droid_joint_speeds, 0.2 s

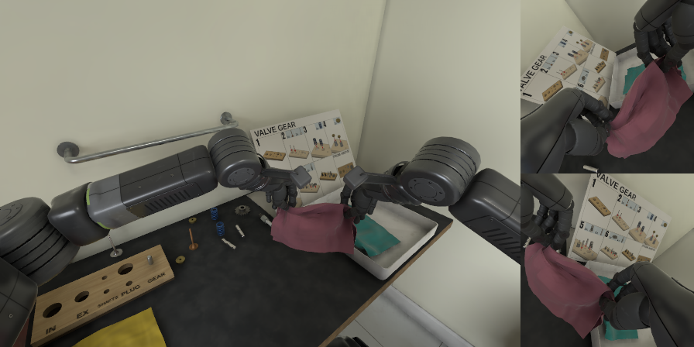R joints 87 37 -58 102 57 -80 45, 591 -112 171, 11 13 -99, 96 24 13, 0, tips 20 53 119, 21 65 126, 5 38 121, -12 49 122, -28 52 109. L joints 100 29 -77 95 63 -69 47, 597 31 170, 10 -11 -99, -92 38 -13, 0, tips 15 -58 116, 24 -61 126, 3 -61 124, -13 -55 122, -28 -58 109. Torso joints 192. Base. Head 8 20. Camera 165 13 503, 87 14 -48, 15 -99 -2

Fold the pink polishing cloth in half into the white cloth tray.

[0.02, -0.21, -0.04, -0.14, 0.04, 0.05, -0.14, 1.00, 0.000, 0.000, 0.000, 0.000, 0.000, 0.000, 0.000, 0.000, 0.000, 0.000, 0.000, 0.000, 0.000, 0.000, 0.000, 0.00, 0.25, -0.03, 0.24, -0.05, -0.04, 0.18, 1.00, 0.000, 0.000, 0.000, 0.000, 0.000, 0.000, 0.000, 0.000, 0.000, 0.000, 0.000, 0.000, 0.000, 0.000, 0.000, 0.006, 0.022, 0.019, -0.19, 0.00, 0.00]
